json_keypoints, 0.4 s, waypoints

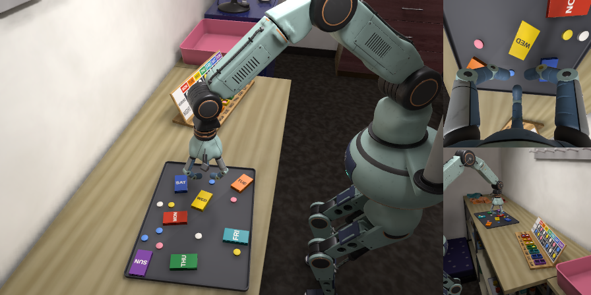R 496 259 71, 1 0 -100, 96 -28 1, 27, tips 0 -21 132, 19 11 133, -18 11 133. Base. Camera 305 907 741, 17 -75 -64, -98 -22 0
{"arm": {"points": [495.0, 258.6, 191.5, 473.8, 265.5, 71.3, 518.7, 252.2, 71.7], "thumb": [0.0, -21.4, 132.5], "index": [18.6, 10.7, 132.9], "middle": [-18.4, 11.0, 132.6]}, "base": [0.0, 0.0, 0.000]}

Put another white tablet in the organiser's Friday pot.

{"arm": {"points": [476.1, 415.7, 163.5, 453.6, 423.5, 43.5, 498.7, 410.1, 43.4], "thumb": [0.0, -20.8, 132.5], "index": [18.1, 11.2, 132.8], "middle": [-18.4, 11.1, 132.6]}}
